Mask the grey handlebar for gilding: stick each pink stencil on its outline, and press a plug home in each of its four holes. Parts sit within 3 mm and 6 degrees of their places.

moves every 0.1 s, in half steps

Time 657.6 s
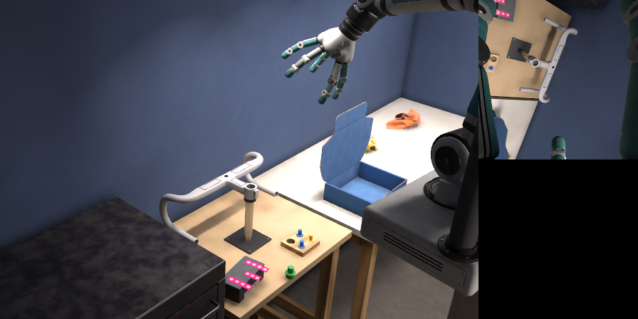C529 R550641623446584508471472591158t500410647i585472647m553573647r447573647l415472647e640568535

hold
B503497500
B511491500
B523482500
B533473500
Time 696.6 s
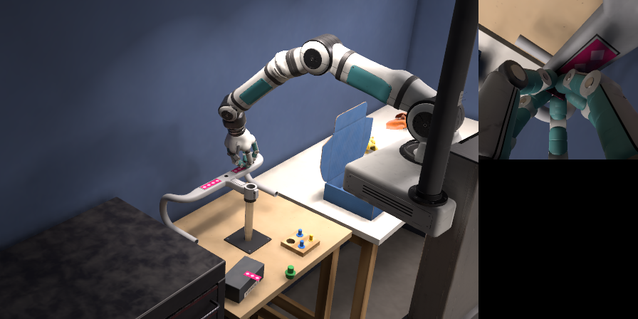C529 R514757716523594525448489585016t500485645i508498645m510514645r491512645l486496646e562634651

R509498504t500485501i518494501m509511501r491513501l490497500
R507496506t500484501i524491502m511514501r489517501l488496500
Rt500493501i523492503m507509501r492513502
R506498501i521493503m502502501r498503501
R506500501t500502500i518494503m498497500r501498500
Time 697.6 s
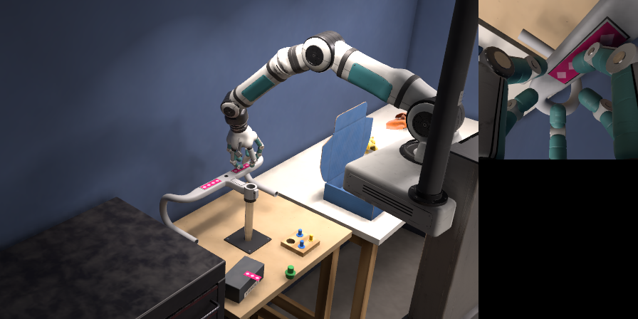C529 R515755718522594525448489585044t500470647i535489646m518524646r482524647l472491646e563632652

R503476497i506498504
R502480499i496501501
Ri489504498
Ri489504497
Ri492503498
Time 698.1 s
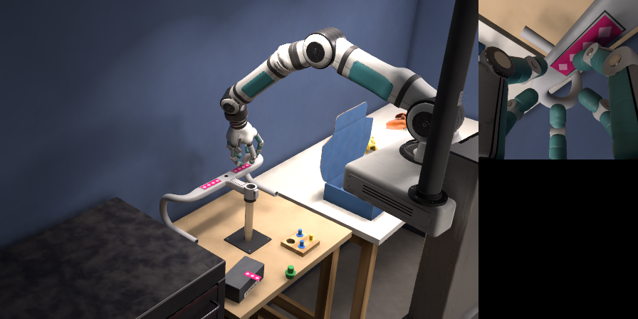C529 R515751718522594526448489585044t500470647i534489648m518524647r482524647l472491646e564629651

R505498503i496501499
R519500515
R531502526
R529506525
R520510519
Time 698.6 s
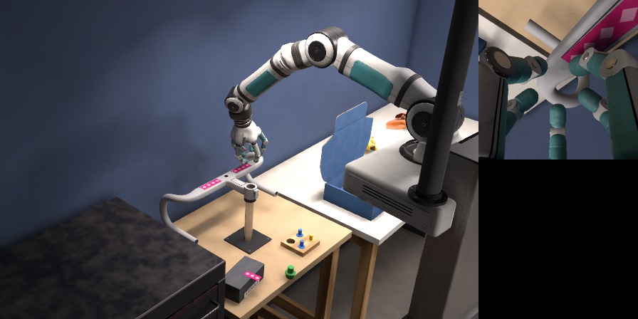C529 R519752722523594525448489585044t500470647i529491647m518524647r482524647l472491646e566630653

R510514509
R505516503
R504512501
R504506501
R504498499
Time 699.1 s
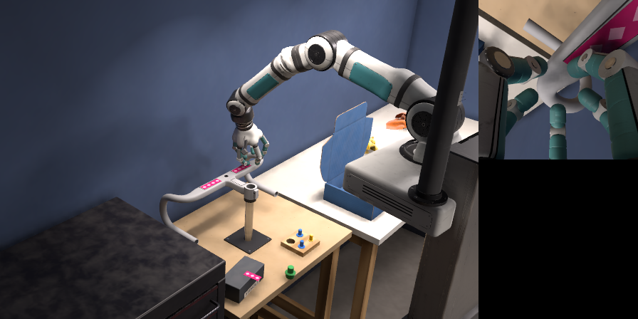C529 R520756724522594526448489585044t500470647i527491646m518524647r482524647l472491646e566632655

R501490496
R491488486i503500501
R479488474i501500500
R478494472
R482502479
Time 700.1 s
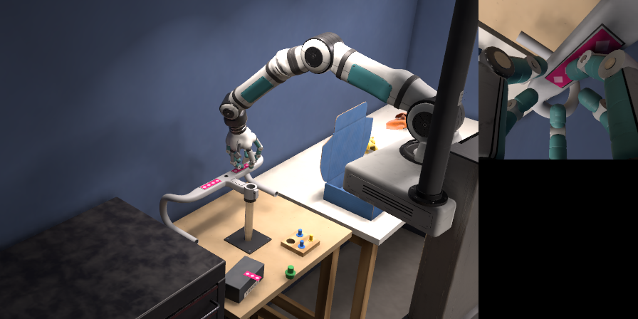C529 R514756718522594526448489585044t500470647i524492644m518524647r482524647l472491646e563633652

Ri506499503
Ri507498504
R506506499i508498504
Ri509498505
Ri511498505
R506512499i512497505
R506518499i513497505
Ri515497506
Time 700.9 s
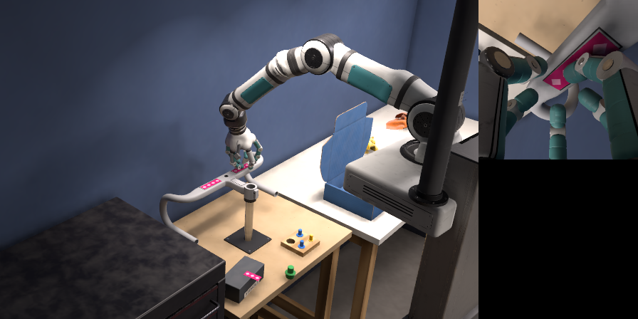C529 R514757717522594525448489585044t500470647i522492643m518524647r482524647l472491646e562634652

Ri517496507
Ri519496508
Ri521495508
R508508500i522495508
R505502497i524495508
R498502491i525494508
R492502484i525494507
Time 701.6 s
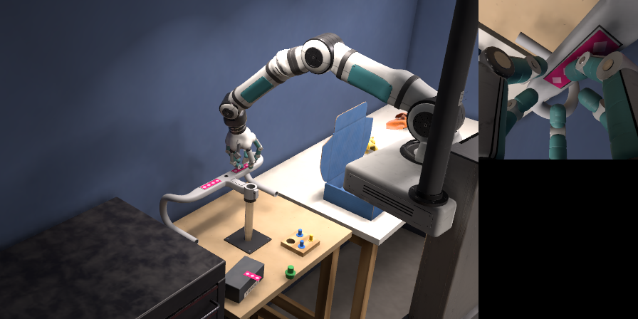C529 R514756717522594525448489585044t500470647i524492645m518524647r482524647l472491646e562633651

R489502479i525494507
R487504478i525494506
R489504479i524493506
R490504481i524493505
R493494486i523492505
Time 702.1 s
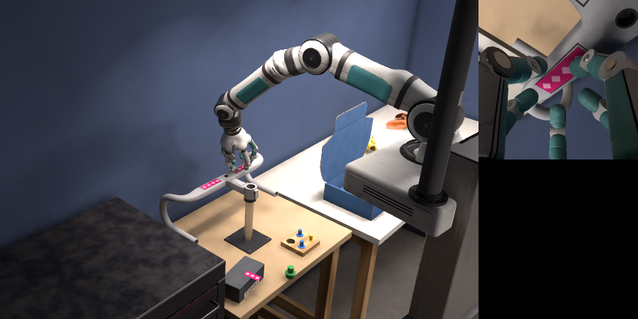C529 R510755713522594526448489585044t500470647i529492648m518524647r482524647l472491646e560633649

R497484489
R501474494
R503470497i507497500
R504476499i491502497
Ri482505496
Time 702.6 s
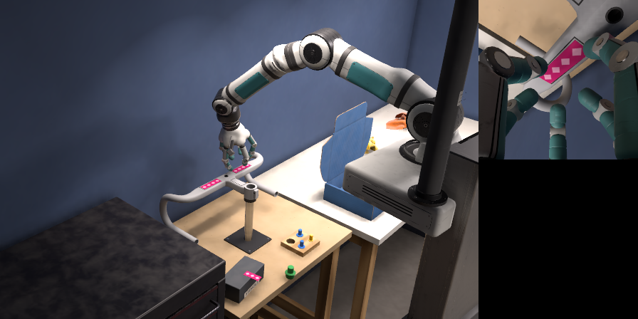C529 R509749711522594526448489585044t500470647i545486651m518524647r482524647l472491646e561629647

Ri484505496
Ri489503497
R502496499t500502500m499499500r501499500l501500500
R506486491504504509500t500505500i494502499m497496500r503496500l504501500
R509478480505510520500t500505500i495502500
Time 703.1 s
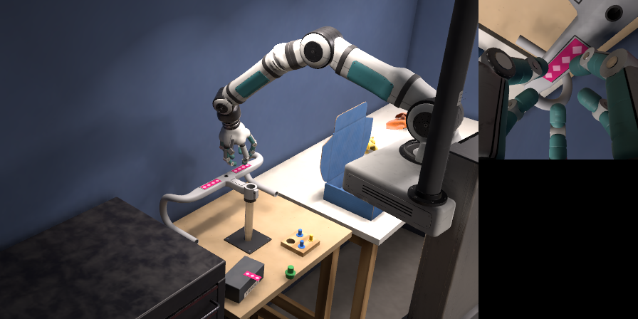C529 R509748711521594526450487585041t500472647i528491647m517523647r483523647l473491646e562626647

R514478458504516528500t500505500i495501500m497496500r503496500l504501500
R519488439501520531500t500504500i495501500m497496500r503496500l504501500
R521502421497522530500i496501500l504501500
R524512411493524529500i498501499m499499499r501499499l501500499
R526520408490524526500i499501500m499499500r501499500l500500501
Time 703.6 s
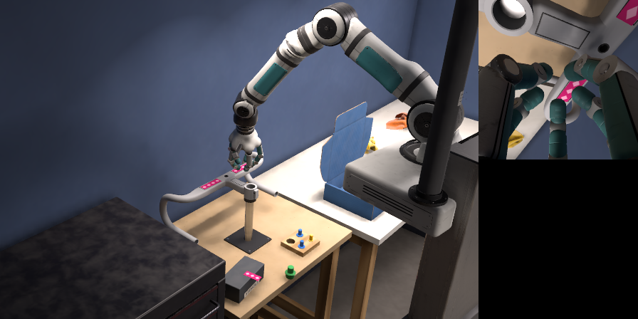C529 R512747693500597524471477593029t500478647i522493647m513518646r487518647l478493646e567608640

R527526406488526526500l501500501
R528532402486528523500
R528536402484528523500i499500500
R527540404485528521500
R527542404487530520500
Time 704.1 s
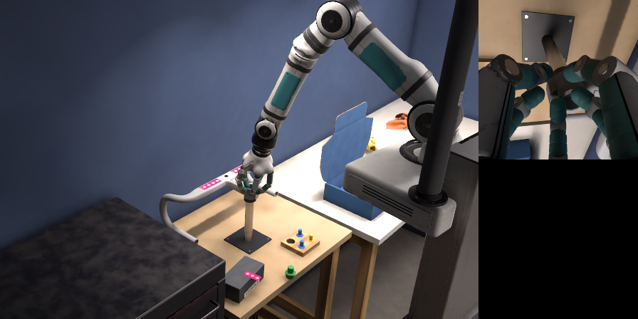C529 R519756667483598514501485599028t500478647i521493647m513518647r487518647l479493647e568603635

R528544402488530518500
R528548400488530518500
R528550402490532516500
R528552402492532515500
R527554406494532517500
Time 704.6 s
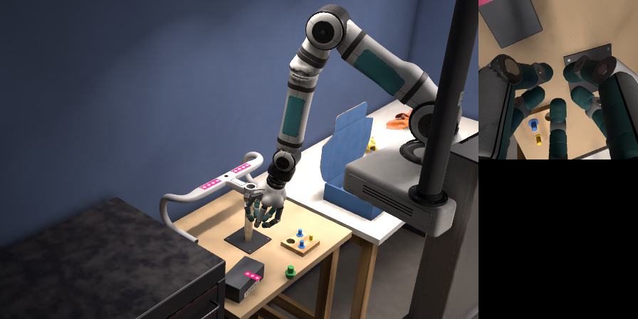C529 R524768643473596512528496596028t500478647i521493646m513518647r487518647l479493647e559609626

R527556406496530517500
R524556409499528520500
R524558411503528523500
R524556419506526526500
R519550430510522527500
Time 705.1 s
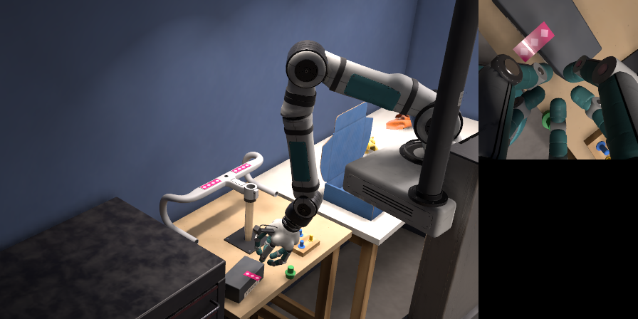C529 R531785617459588522555505583028t500478647i521493646m513517647r487517647l479493647e545629604

R515544446513518532500
R510538457512516534500
R508532469512512534500
R503526478512512536500
R503520486510510535500
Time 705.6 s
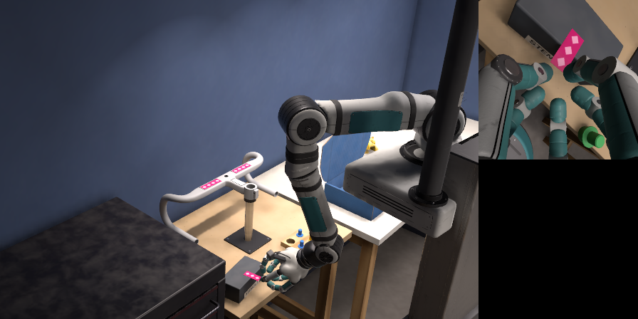C529 R532795607439569538564515575028t500478647i521493646m513517647r487517647l479493647e543654576

R500516492510510535500
R499512498507508531500
R500508500505506524500
R500504502503504513500
hold
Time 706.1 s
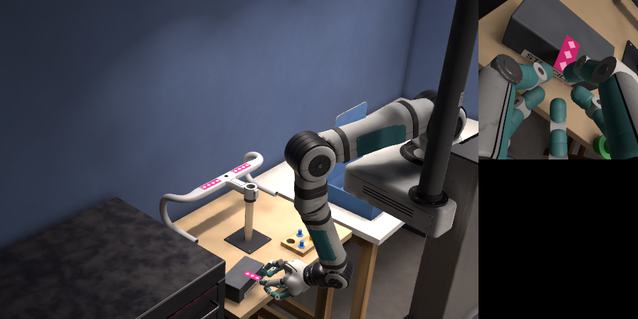C529 R531797606427550546564526572028t500478647i521493646m513517647r487517647l479493647e548669566

hold
R502498500
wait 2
R500500502500500502500
hold
R501500502500500500500
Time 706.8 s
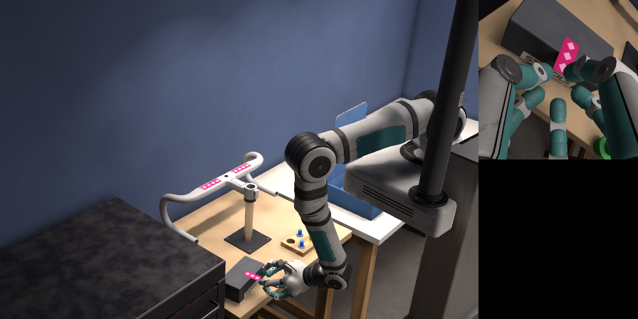C529 R531797606427550546564527572028t500478647i521493646m513517647r487517647l479493647e548670566

R502498500
hold
hold
R487502509
R473504518
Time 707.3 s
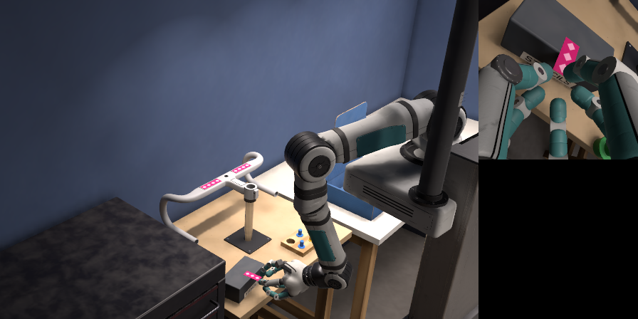C529 R530798607427550546564526572028t500478647i521493646m513517647r487517647l479493647e547669567

R473502520
R480500516502500500500
R490498508
hold
R502498500
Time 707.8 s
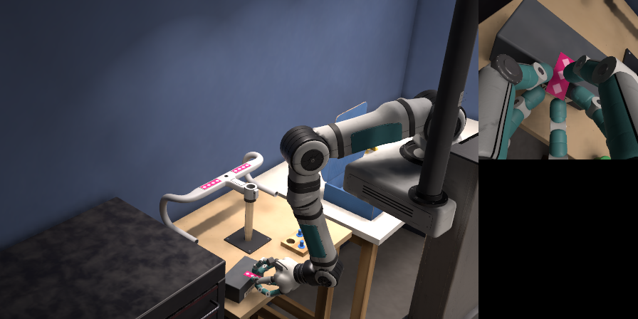C529 R525798610427550547564526572028t500478647i521493646m513517647r487517647l479493647e545669573

Rt500502500i499500500m499498500r501498500l502501500
Rt500505500i495501500m497496500r503496500l505502500
Rt500505500m497496500r503496500l506502500
Rt500505500i495502500m497495500r503496500l506502500
Rt500505500i495502500m497495500r503495500l506502499
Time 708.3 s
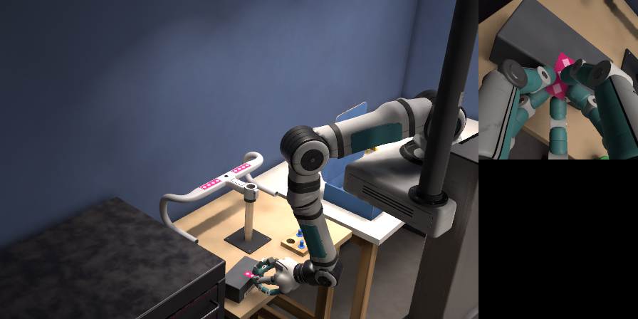C529 R525798610427550547564526572018t500483647i517494647m510514647r490514647l484495647e545669573

Rt500505500i495502500m497495500r504495500l506502499
Ri495502500m496495500r504495500l506502500
Rt500500499i495502499m499500499r501499499l501500499
Ri495502500l500500499
Ri495502499
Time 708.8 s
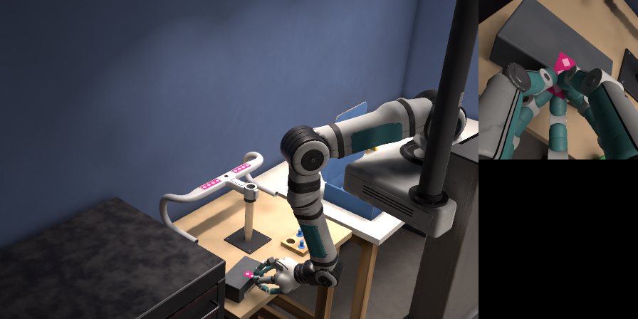C529 R525798610427549547564526572013t500485647i510497647m509511648r492510647l487496647e545669573

Ri494502502
Ri494502501m498498499r502498499l503501499
Ri499501498
Rl502501499
hold
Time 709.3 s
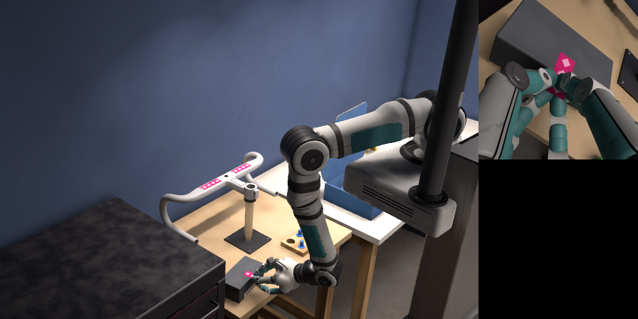C529 R525798610427549547564526572013t500485647i507498647m509511647r492510647l488496647e545669573

hold
R500486502l501500499
R497472503
R490462508
R483454512
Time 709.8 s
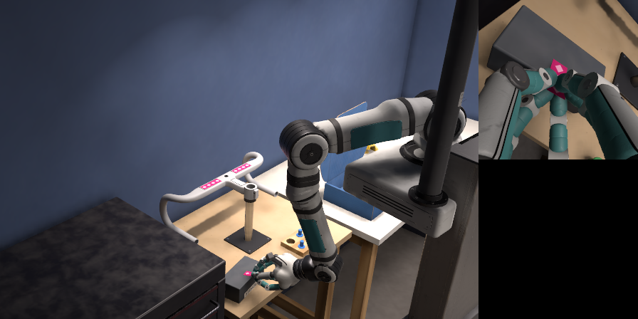C529 R524793611427550547564526573012t500485646i507497646m509511647r493510647l488496646e544664575

R475444517497500497500
R472438522492502490500
R469436534486504480500
R470438546482504473500t500501500
R472438563478506472500
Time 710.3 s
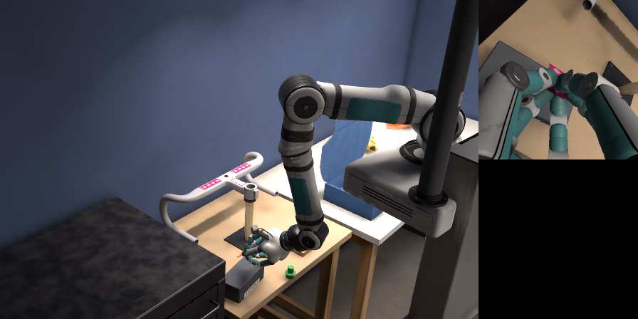C529 R516778618435563543569524569012t500485647i507497646m509511647r493510647l488496646e543638590

R475438578477508474500
R478440589478508478500
R481444594480506481500
R485448597481506485500
R485452597484506488500l501501499
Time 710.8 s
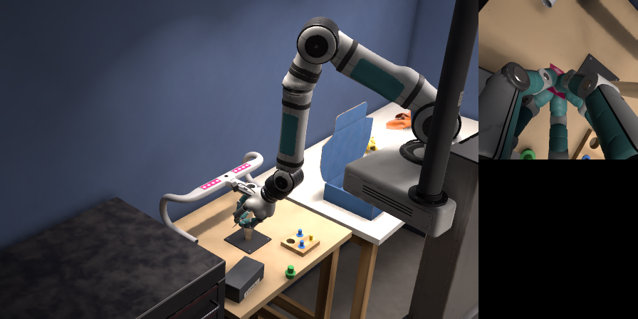C529 R510764641452582532577522560012t500485647i507497646m509511647r493510647l488496646e555612618

R487454598486506488500
R489456598488504489500
R490458600488504489500l501501500
R491458599490504489500
R492464584492502490500
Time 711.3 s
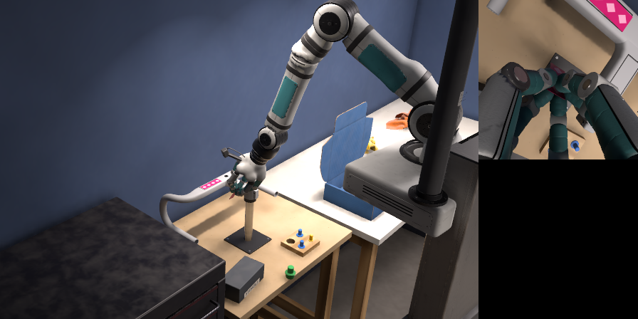C529 R506753668462589524582520554012t500485647i507497646m509511647r493510647l488496646e567603633

R492472566492500490500
R496476559494500490500
R496478567493500486500
R495478579489500477500
R498484567488500474500
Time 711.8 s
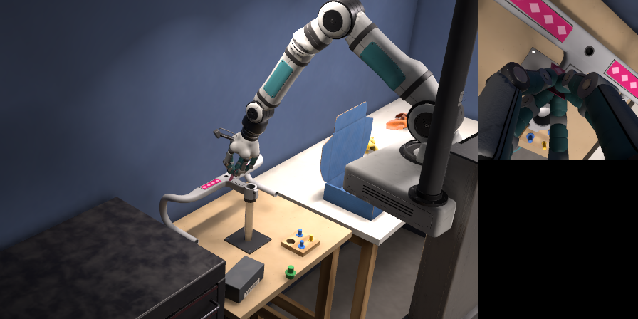C529 R504746687475595517584512553012t500485647i507497646m508511647r493510647l488496647e570605640

R501496537489500477500
R503502511494500484500
R504500501498500493500
hold
hold
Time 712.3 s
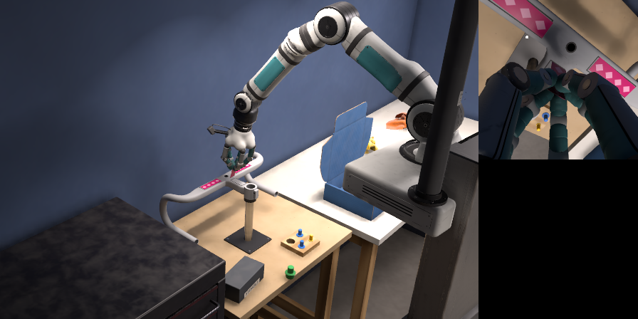C529 R504746692487599511585505553012t500485647i507497646m509511647r493510647l488496647e569610643

R504500499498500500500
R507510496493500494500
R510518492489500487500
R513524491484500482500
R513524491481500477500
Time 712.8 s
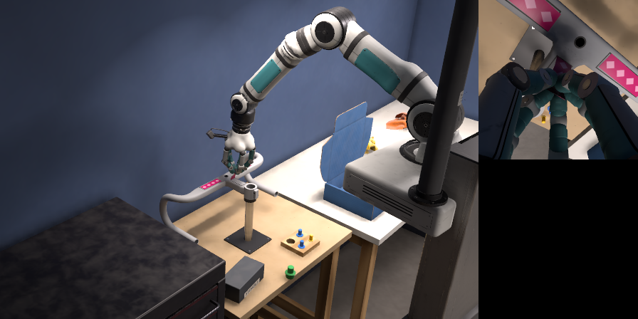C529 R506750690496600504585502552012t500485647i507497646m509511647r493510647l488496647e566615645

R512522493477500476500
R507518496477500476500
R504516499479500476500
R502514500479500476500
R502512500482500479500
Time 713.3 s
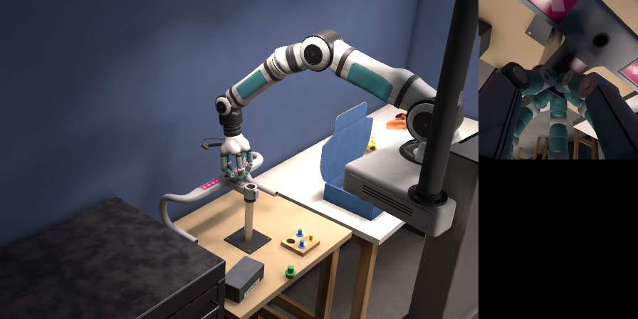C529 R508755689519597483585493553012t500485647i507497646m509511647r493510647l488496647e561633650

R502510500487500485500
R504504499494500492500
hold
hold
R502498499500500500500
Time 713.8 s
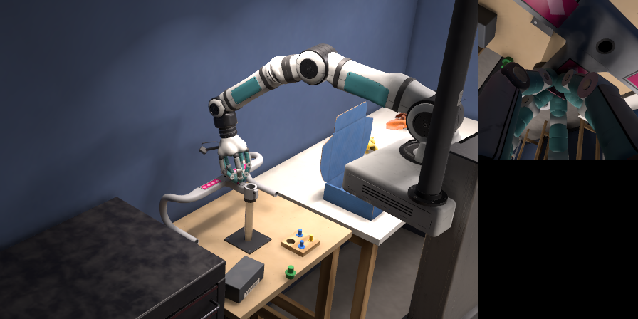C529 R508757689526594478584490553012t500485647i507497646m508511647r493510647l488496647e560641651

hold
hold
hold
hold
R504498499
hold
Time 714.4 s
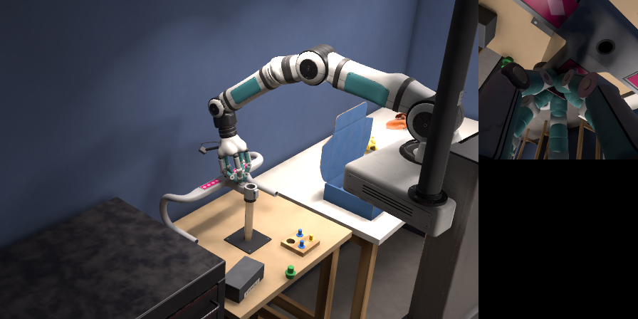C529 R508757689526594478584489553012t500485647i507498646m508511647r493510647l488496647e560641651

hold
R504500499
R504504499
R504506499
hold
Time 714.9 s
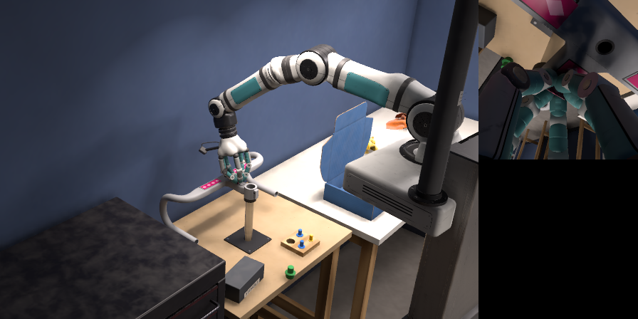C529 R508757689526594478584489553011t500485647i507497646m508511647r493510647l488496647e560642651

R505506497m500499500r501500500
Rt500499500i501500500m501500500r500501500l499500500
Rm501501500
R505504497t500498500i502499500m502501500r499501500l499499500
R504502499m502502501r499501500l498499500
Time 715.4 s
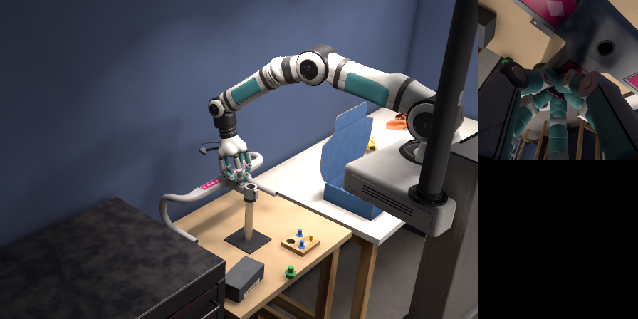C529 R508757689526594478584489553013t500484646i507498646m508512646r492511647l487496647e560642651

R504500499t500495501i505498501m503504501r498503500l497499500
Rt500492500i512497501m506507501r496506500l493498500
R504498499t500490500i520494501m509511501r494508500l491497500
Rt500490500i525492501m512515501r493510500l489496500
R504496501t500492500i526492501r494509500l490497500
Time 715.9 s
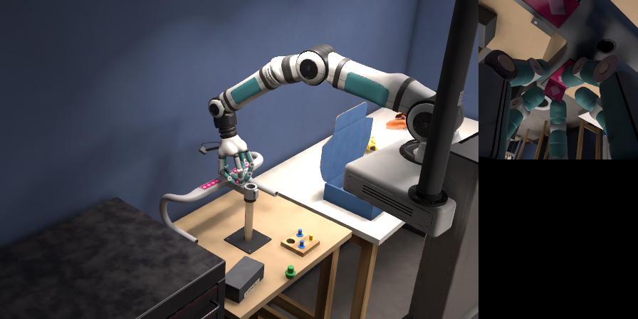C529 R508757688526594478584489553034t500473647i518494643m515521646r487518647l478493646e560641651

Rt500497500i524493502m503504500r496506500
R502498499i520494503
Ri517495504m498498500
R502500499i514495505
R504494501i512496506
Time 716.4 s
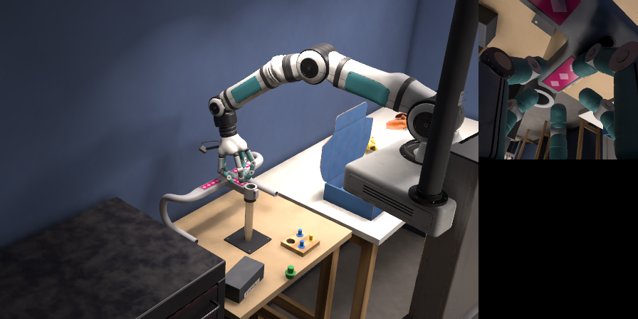C529 R508756688526594478584490553044t500470647i532490642m518524646r483524647l472491646e560641651

R504484501i511496507
R502478500i509497506
R502474499i504498504
R504482499i494501501
R504490499i488504498
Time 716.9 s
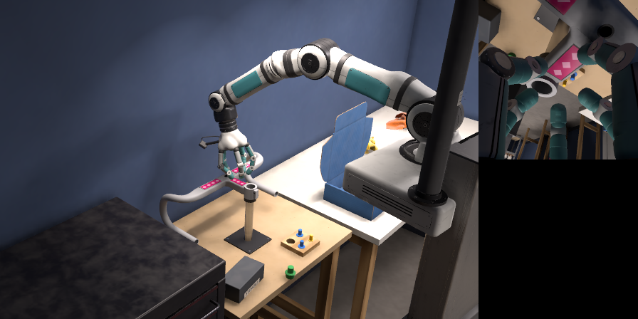C529 R508752688526594478584490553044t500470647i539487650m518524646r483524647l472491646e560637650

Ri488504497
hold
R507498496
R526500479500502500500
R544502463
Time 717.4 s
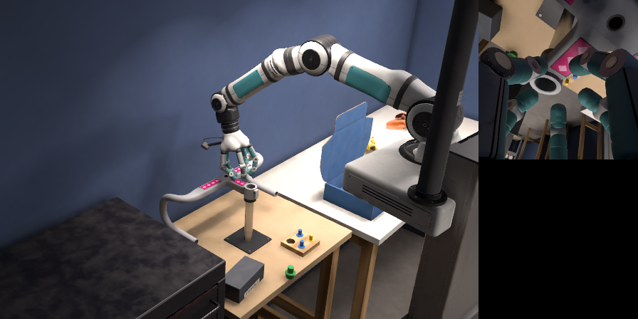C529 R511752686526594478584489553044t500470647i529490647m518524646r483524647l472491646e561634650

R541506467500502500500
R527510480
R513514491
R507516498
R504514499
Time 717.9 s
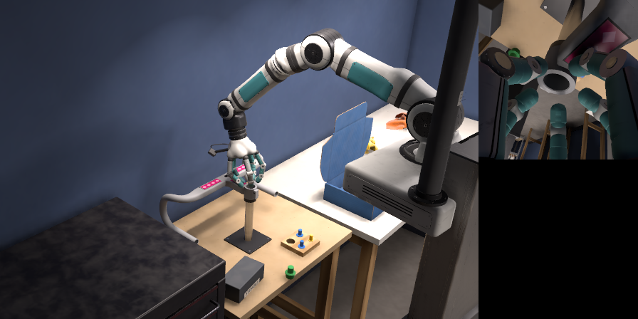C529 R516755682526594478585489552044t500470647i528491646m518524646r483524647l472491646e562630649

R504508499
R504498499
R500490502
R491490510i503500501
R484496517i501500500
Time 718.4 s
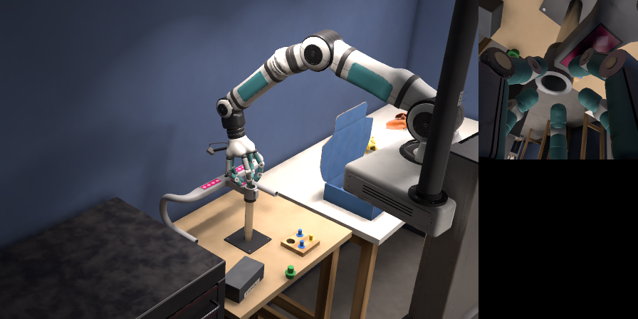C529 R514754683526594477585489552044t500470647i529491647m518524646r483524647l472491646e562631649

R488506514
R497512505
R502512500
R504510499
R505508497i504498503
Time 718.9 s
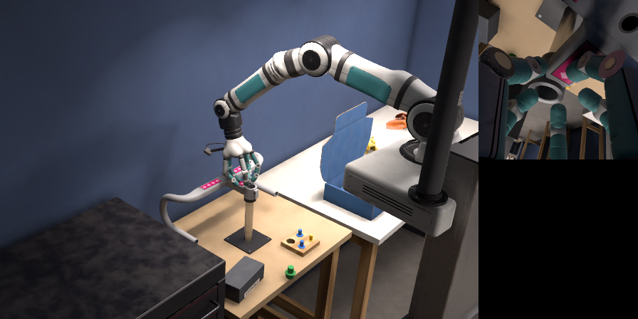C529 R512756685525594478585490552044t500470647i524492644m518524646r483524647l472491646e561635650

Ri506498504
Ri507498504
R507506496i509497505
Ri510496505
R507508496i511496505
R507512496i512496506
R507518498i513495506
R507518496i515495506
Ri518494507
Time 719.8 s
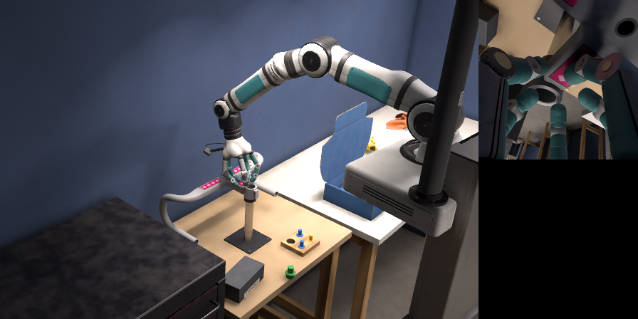C529 R512757686525594478585490552044t500470647i521493643m518524646r483524647l472491646e561636650

Ri520493508
R510514494i521492508
R510506494i523492508
R510496494i525491508
R507484496i525491508
R505474497i524492507
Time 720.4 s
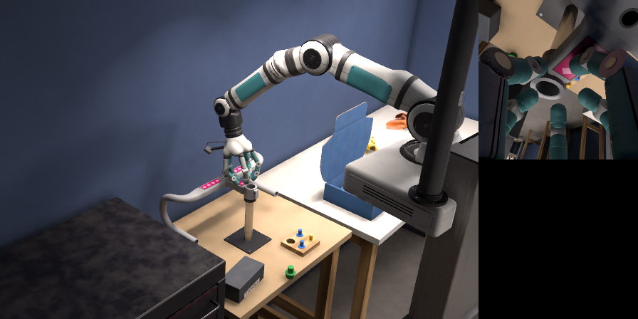C529 R512755685525594478585490552044t500470647i529490648m518524646r483524647l472491646e561634650

R504468499
R504466499i510497501
R502474499i492503498
R504488499i484505496
R504496499i484505495
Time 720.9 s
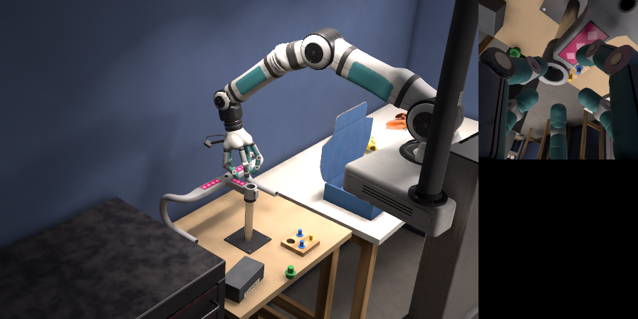C529 R512749685526594477585489552044t500470647i536488649m518524646r483524647l472491646e562629649

hold
R506498499500498502500t500502500i494502498m499499500r501498500l501500500
R519502498499490504500t500505500i494502499m497496500r503496500l504501500
R534508496500480508500t500505500i495502500r503496500
R545512494500470510500t500505500i495502500m497496500r503496500l504501500
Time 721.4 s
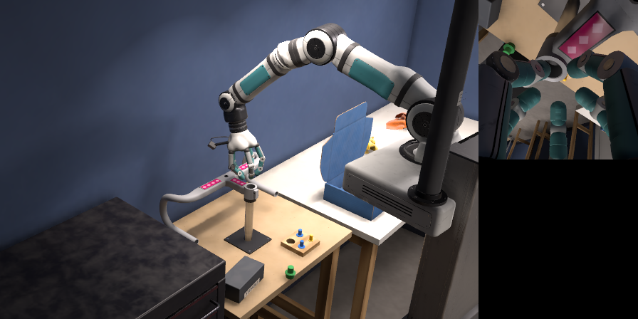C529 R516750685524595479581492558037t500474647i526491646m516521647r485521647l474492646e563626649

R551512494499466512500t500505500i496502500m497496500r503496500l505501500
R553516494499464514500i495502500l504501500
R553518494499464514500t500502499i498501499m499499499r501498499l502501499
R553518494499464514500t500502499i498501499m499499499r501498499l501501499
R551520494499464514500t500501500i499500500m499499500r500499500l501501500
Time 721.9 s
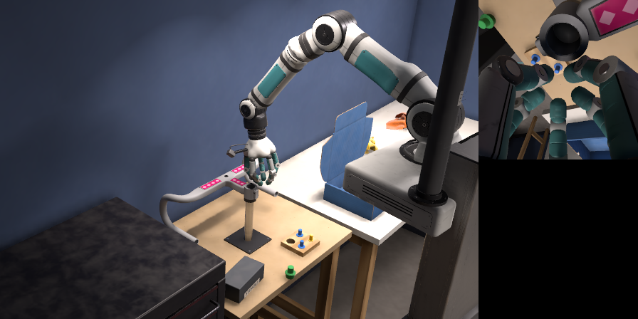C529 R530755683518597486555503584026t500480646i521493646m513518646r487517646l479493646e569617649

R553522492499464514500t500500501i499500501
R553522492499466514500l501500501
R552524490501466515500
R552526490503464515500
R550530489503464515500
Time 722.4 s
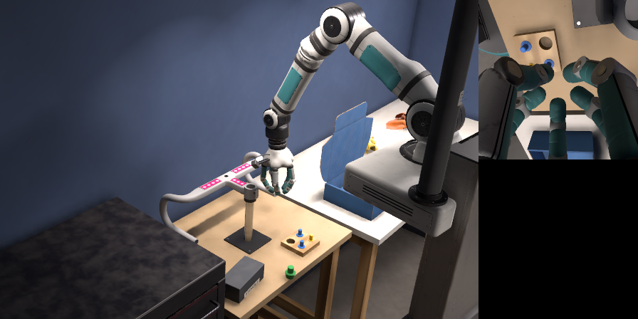C529 R543762681508599490523508597026t500479647i520493647m512517646r487517647l480493647e574612651

R550530489503464515500
R550532487503464513500
R551532486505464512500
R549534485508464510500
R546534487508464508500
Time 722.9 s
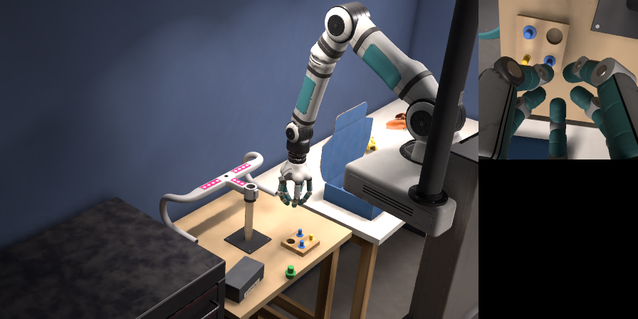C529 R555772678499600496489504599026t500479647i520493647m512517646r487517647l480493647e578612655

R545534486511464507500
R541534485511466505500
R532528487510470502500
R523522491508476502500
R518518492508478502500
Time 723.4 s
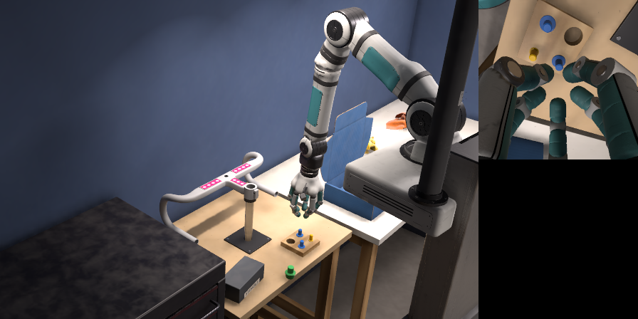C529 R563780675496600504462494592026t500479647i520493647m512517646r487517647l480493647e578617658

R520518493508478500500
R521520491509476498500
R521520491511474497500
R521522491514472493500
R521524491514468493500
